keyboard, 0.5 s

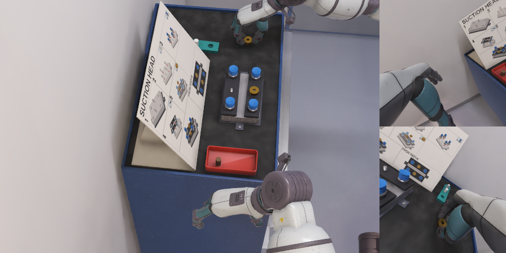R 172 1495 1325, -2 100 1, -99 -2 12, 20, tips 22 38 153, 33 79 154, 9 78 154. L 75 1348 602, 0 100 0, 100 0 -8, 119, tips 22 14 152, 30 -130 154, 6 -130 154. Base. Camera 2489, -1 84 55, 100 2 0

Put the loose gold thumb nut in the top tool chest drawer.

R> a1 f9 z4 thumb -2 -17 4 index 2 10 2 middle 1 9 3
